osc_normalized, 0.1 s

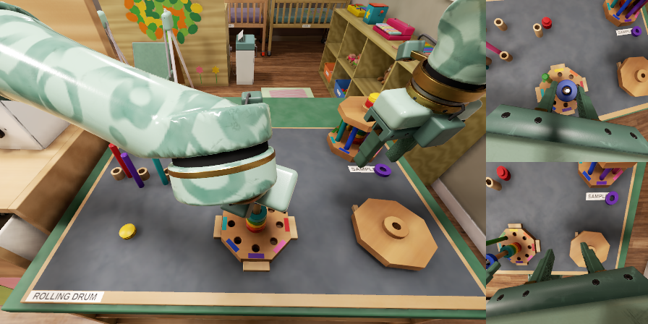R 447 -226 190, 14 3 -99, 21 -98 0, 51. L 405 -26 152, 45 -20 -87, -41 -91 0, 36. Base. Head 0 46. Camera 196 0 440, 69 0 -73, 0 -100 0

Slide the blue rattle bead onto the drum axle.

[0.000, 0.000, 0.000, 0.000, 0.000, 0.000, 0.07, -0.002, -0.001, -0.087, 0.000, 0.000, 0.000, 0.52, 0.000, 0.000, 0.000, 0.000, 0.000]
